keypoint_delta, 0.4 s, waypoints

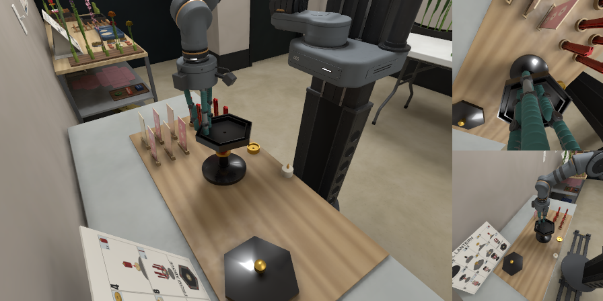R -79 411 617, 0 100 -1, -35 1 94, 27. Base. Camera 594, -2 63 77, 100 3 0

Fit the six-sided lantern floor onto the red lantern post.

R492505506498501509504501491 B500500500
